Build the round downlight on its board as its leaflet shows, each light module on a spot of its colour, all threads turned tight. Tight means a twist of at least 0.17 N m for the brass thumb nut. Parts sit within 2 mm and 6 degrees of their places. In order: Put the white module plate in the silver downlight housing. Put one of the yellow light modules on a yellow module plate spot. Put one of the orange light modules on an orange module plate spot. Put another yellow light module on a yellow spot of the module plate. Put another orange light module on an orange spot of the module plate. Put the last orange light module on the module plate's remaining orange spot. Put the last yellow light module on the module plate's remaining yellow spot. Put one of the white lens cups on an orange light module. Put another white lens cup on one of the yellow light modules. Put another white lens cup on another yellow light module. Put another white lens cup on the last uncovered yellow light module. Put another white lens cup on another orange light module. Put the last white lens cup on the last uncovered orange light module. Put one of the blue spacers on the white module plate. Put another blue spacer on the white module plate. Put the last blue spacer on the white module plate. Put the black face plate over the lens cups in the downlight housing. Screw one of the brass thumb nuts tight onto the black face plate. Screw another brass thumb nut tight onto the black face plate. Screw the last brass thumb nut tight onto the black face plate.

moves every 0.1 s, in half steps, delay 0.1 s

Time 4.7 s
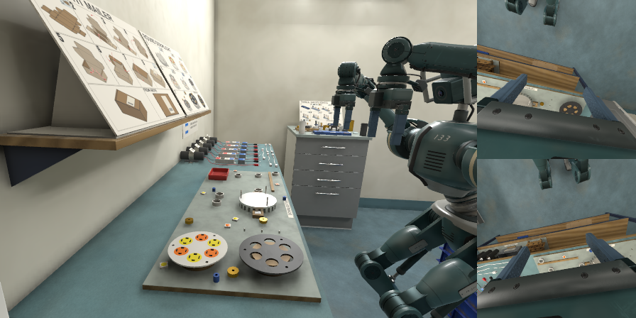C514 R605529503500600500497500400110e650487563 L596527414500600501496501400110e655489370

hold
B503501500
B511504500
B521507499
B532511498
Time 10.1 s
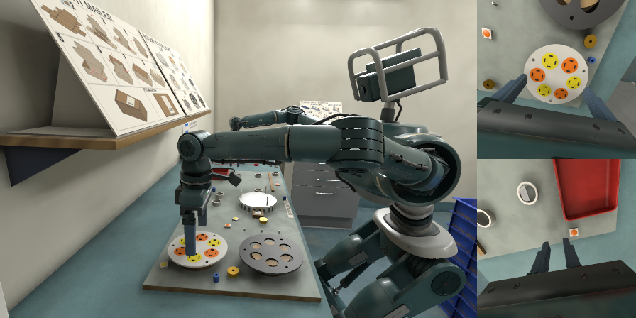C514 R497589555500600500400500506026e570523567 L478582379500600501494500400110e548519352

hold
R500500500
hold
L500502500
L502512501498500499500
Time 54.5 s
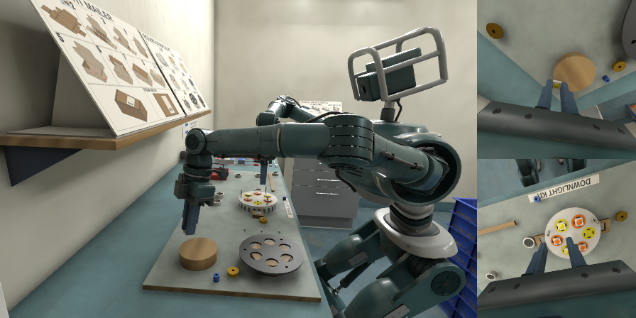C514 R524577466500600500492500400041e551512536 L473581387485598490558500419016e546518356

R468506600500504500500 L567488585501462498500
R468506600500504500500 L567492585500462500500e498468533
R468508600500506500500 L567492585500462500500e495468539
R470510601 L567494585500462500500e494472543
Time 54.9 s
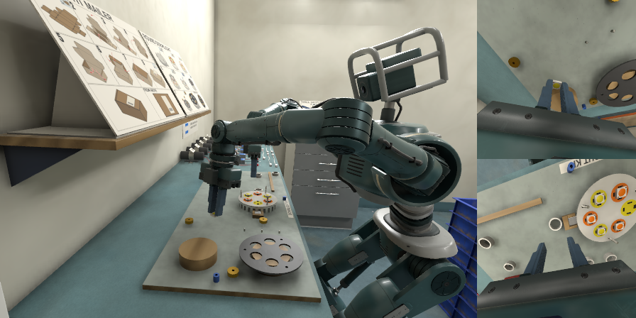C514 R516578488500600499489499401042e558515551 L488578406490599487579500438016e546512361

R468510600503504500500 L565496584500464500500e493476547
R467510599501506498500 L565496584500464500500e494476553
R468514597 L567498585500462500500
R471516594502504501500 L565500584500462500500
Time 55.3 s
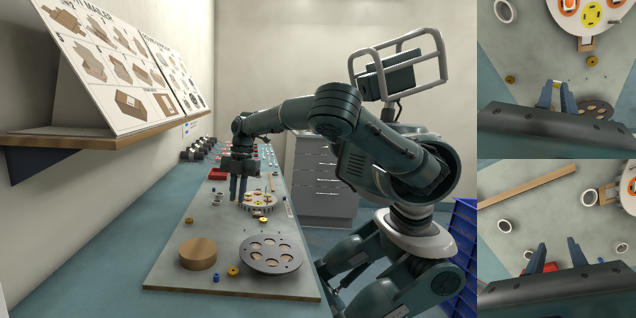C514 R509580510500600500485500401042e565519561 L503577424494598484593500462016e545506371

R473518583502504501500 L559502575499466502500
R478520568 L552506565499472502500
R485520548500502500500 L540514551500478500500
R492520527 L526522534500484500500
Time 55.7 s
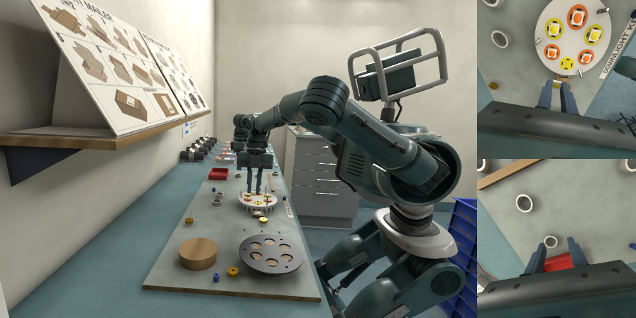C514 R503584528500600500483500401042e568524566 L516578441497598481599500486016e544502384

R495514512502502501500 L511528515500492500500
R499508504 L503528505
L500520500e498502506
L500512500500500500500
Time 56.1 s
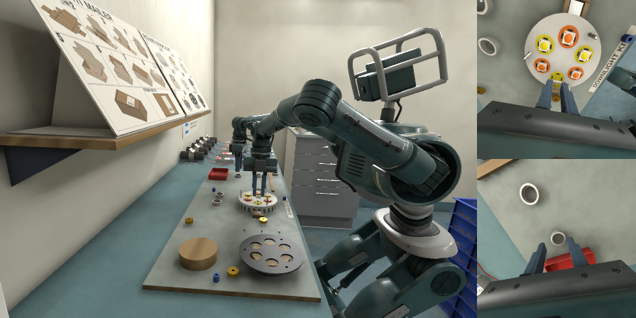C514 R502587532500600500482500402042e569525566 L519583446499598481600500494016e542504389

L500504500
hold
hold
hold
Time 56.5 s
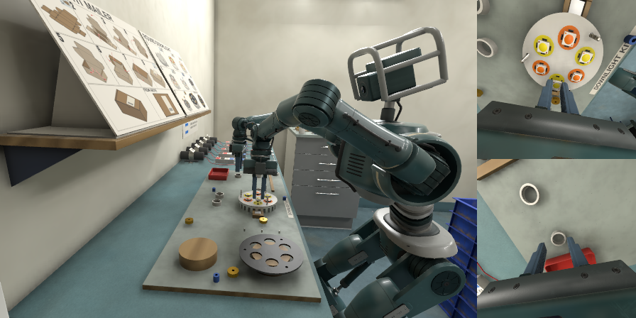C514 R502587532500600500482500402042e569525566 L519585445499598481600500494016e542504389

R498518496 L500504500
R497534492 L500510500
R497532495 L500514500
R498520499 L500512500
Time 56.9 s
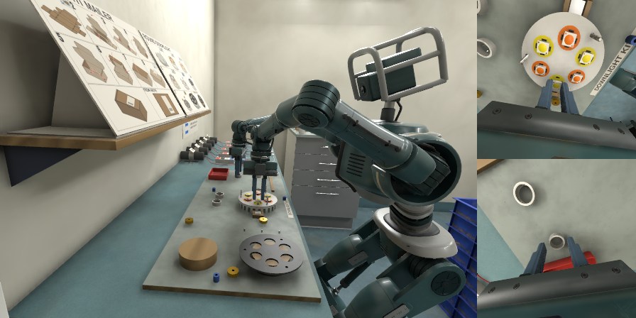C514 R502592531500600500482500402042e568527566 L519586445499598481600500494016e542504389

R500514500e498500499 L500508500
R500510500e497498497 L500506500
Re498500499 L500504500
hold
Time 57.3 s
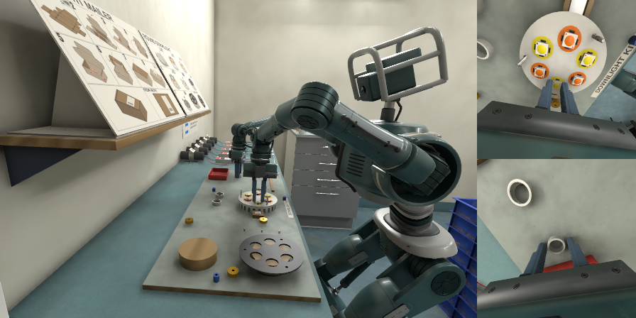C514 R502594531500600500482500402042e567527566 L519588445499598481600500494016e541505390

hold
R500500500
hold
L500502500
R500500500500500500485 L500500500500500500510
L500498500500500500506
hold
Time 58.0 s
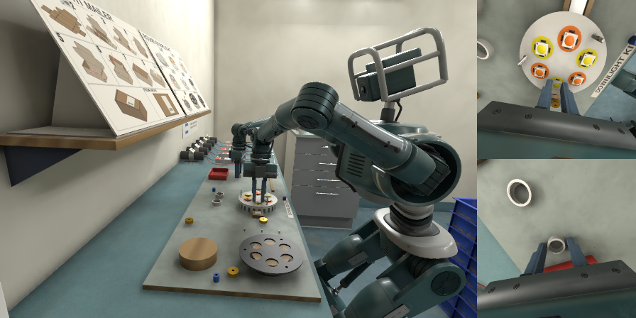C514 R502594531500600500482500402037e567528566 L519588445499598481600500494021e541505390

hold
L500498500
L500484500
L500468500
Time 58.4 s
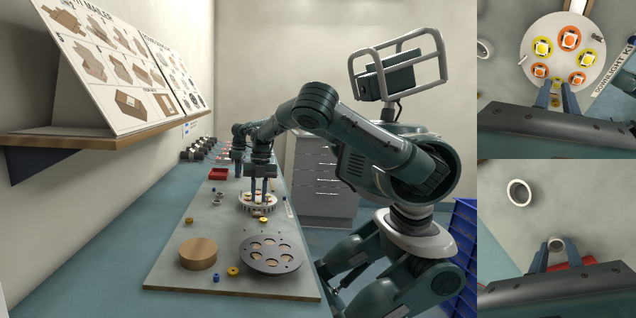C514 R502594531500600500482500402032e568528566 L519586445499598481600500494022e542505389

L497456497500502500500
L493456496501508498500
L481466489501520498500
R500498500 L469480478501530498520
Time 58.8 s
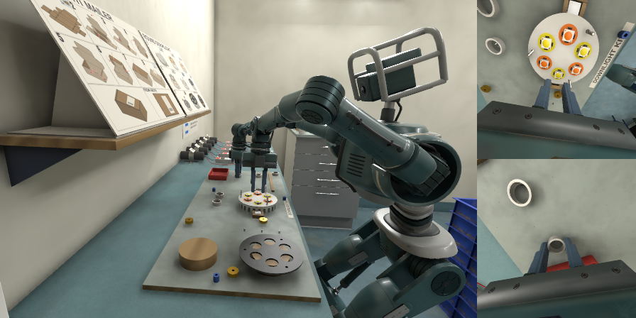C514 R502594531500600500482500402032e568528566 L518578445498598482599500489022e543502388

R501484496 L461488471501534498500
R502468486 L460492470501534498500
R509458463 L460494470503536500500
R517454438498498499500 L460494470503536500500
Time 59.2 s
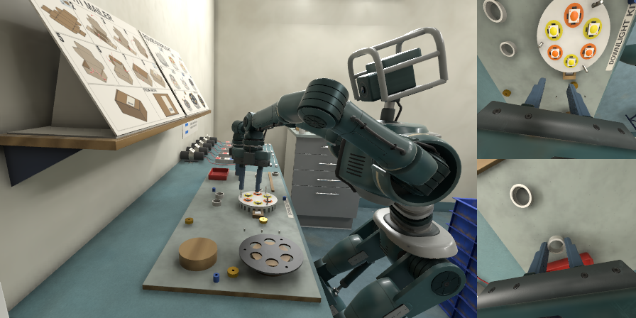C514 R502590529500600500482500402032e568526566 L510575439495599484593499464042e543504382

R523458416e486470477 L460496470500536500500e501506477
R526466403500498500500 L458496472500536500500
R527472399 L458498472500536500500
R527476399500498500500 L457498470500536500500
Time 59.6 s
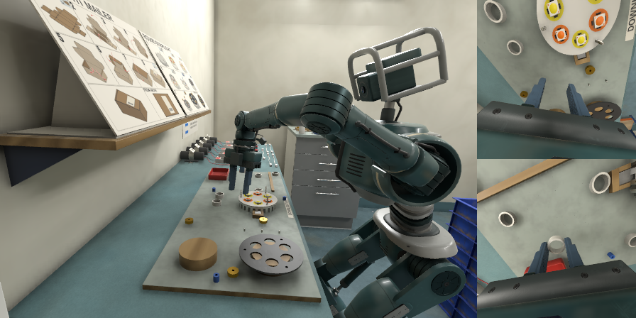C514 R508581510500600500483500401032e564520561 L501574432491599487580500440042e543506376

R529482397 L460498470499536502500
R527486396498498499500e468474445 L460500470499536502500
R528490395 L458502472499536502500
R527492396500498500500 L458502472500536503500
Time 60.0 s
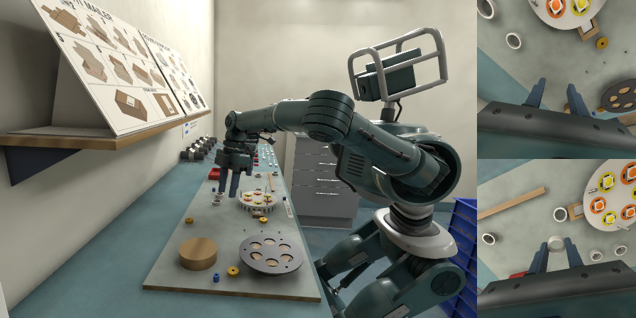C514 R514577487500600500485500401032e558516550 L492574426487599490561500421042e543509372

R525496405 L461504471499534502500
R523502416499498502500 L463506473499532502500
R516516439 L472510481499526502500
R510526461 L482512487499520502500
